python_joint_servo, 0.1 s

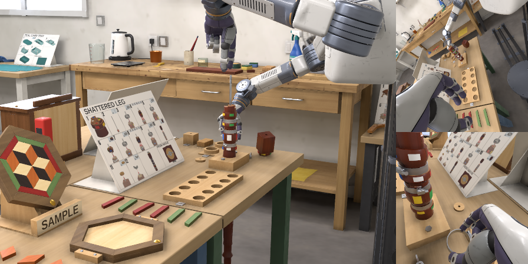R joints 11 61 -31 64 121 -55 -54, 447 -451 59, -19 40 -89, 90 43 0, 28, tips 15 16 124, 15 74 126, 6 44 64, -10 41 57, -22 41 51. L joints 77 82 -60 109 -53 88 120, 401 331 434, 0 0 -100, 3 100 0, 31, tips 13 -24 124, 21 -74 125, 4 -67 125, -10 -42 57, -22 -41 51. Torso joints 818. Base. Camera 282 1686 587, 13 -96 -23, -99 -14 0
right.servo_j([0.199, 1.070, -0.537, 1.123, 2.114, -0.965, -0.945])
right.gripper.move(0.028)
right.move_thumb(0.015, 0.016, 0.124)
right.move_index(0.015, 0.074, 0.126)
right.move_middle(0.006, 0.044, 0.064)
right.move_ring(-0.010, 0.041, 0.057)
right.move_little(-0.022, 0.041, 0.051)
left.servo_j([1.345, 1.426, -1.053, 1.903, -0.932, 1.543, 2.098])
left.gripper.move(0.031)
left.move_thumb(0.013, -0.024, 0.124)
left.move_index(0.021, -0.074, 0.125)
left.move_middle(0.004, -0.067, 0.125)
left.move_ring(-0.010, -0.042, 0.057)
left.move_little(-0.022, -0.041, 0.051)
torso.move(0.818)
base.move(0.000, 0.000, 0.000)

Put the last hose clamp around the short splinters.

right.servo_j([0.163, 1.187, -0.513, 1.296, 2.143, -0.947, -0.834])
right.gripper.move(0.013)
right.move_thumb(0.015, 0.032, 0.122)
right.move_index(0.017, 0.058, 0.123)
right.move_middle(0.006, 0.045, 0.063)
right.move_ring(-0.011, 0.042, 0.056)
right.move_little(-0.022, 0.041, 0.050)
left.servo_j([1.345, 1.426, -1.053, 1.902, -0.932, 1.544, 2.098])
left.move_ring(-0.010, -0.043, 0.057)
left.move_little(-0.021, -0.041, 0.052)
